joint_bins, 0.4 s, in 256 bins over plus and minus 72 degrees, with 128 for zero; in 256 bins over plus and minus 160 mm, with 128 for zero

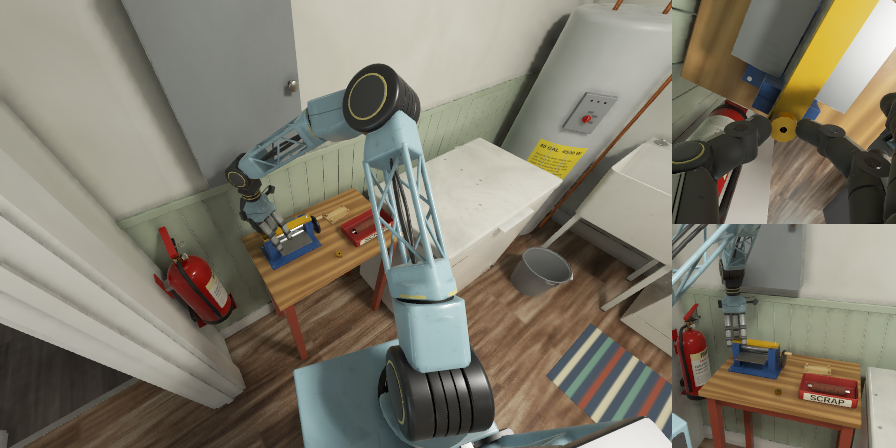R joints 9 52 48 97 -47 53 -166, 702 274 165, 0 -1 -100, -72 -69 1, 21, tips 0 -24 176, 30 95 176, 0 21 178, -30 98 175. Torso joints 568. Camera 16 182 917, 64 -18 -75, -27 -96 0

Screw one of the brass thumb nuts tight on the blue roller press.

128 128 128 128 128 128 128 11 128 128 128 128 128 128 128 128 128 128 128 128 128
